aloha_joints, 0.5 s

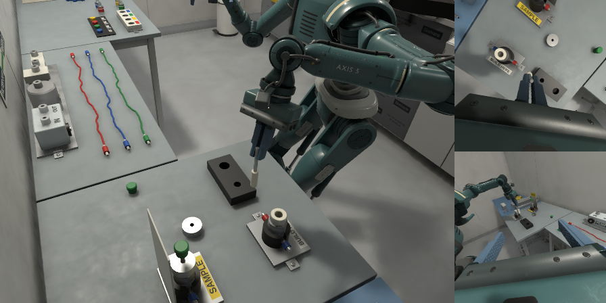R joints 32 24 -1 120 -80 83 -30, 402 -92 307, 11 98 -17, 99 -10 4, 110. L joints 72 103 -64 122 82 -88 -114, 333 496 181, 22 22 -95, 72 -69 0, 7. Torso joints 400. Base. Camera 453 1041 650, -8 -76 -65, -100 8 2
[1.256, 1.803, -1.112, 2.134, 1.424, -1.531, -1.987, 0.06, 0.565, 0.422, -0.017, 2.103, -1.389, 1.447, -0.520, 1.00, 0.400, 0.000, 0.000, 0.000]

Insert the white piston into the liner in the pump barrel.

[1.274, 1.967, -1.142, 1.973, 1.483, -1.472, -2.227, 0.00, 0.564, 0.422, -0.017, 2.103, -1.389, 1.447, -0.521, 1.00, 0.400, 0.000, 0.000, 0.000]
